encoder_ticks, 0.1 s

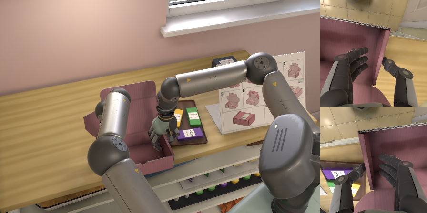R joints 118 18 -122 88 -67 24 91, 592 -122 932, 5 -2 -100, 39 92 0, 29, tips 0 -26 145, 23 21 147, 0 21 146, -23 21 147. L joints 112 3 -125 60 -68 34 41, 664 73 929, 3 -2 -100, 29 96 -1, 30, tips 0 26 145, 23 -21 147, 0 -22 147, -23 -21 147. Torso joints 660. Base. Camera -63 493 1920, 55 -50 -67, -65 -76 3
3388,2251,654,3053,1282,2321,3085,29,0,-26,145,23,21,147,0,21,146,-23,21,147,3317,2085,620,2732,1270,2437,2510,30,0,26,145,23,-21,147,0,-22,147,-23,-21,147,660,0,0,2048

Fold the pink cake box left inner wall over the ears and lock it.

3375,2233,659,3012,1271,2328,3120,26,0,-22,144,23,21,147,0,21,146,-23,21,147,3291,2004,542,2580,1284,2533,2404,26,0,22,144,23,-22,146,0,-22,147,-23,-21,147,659,0,0,2048
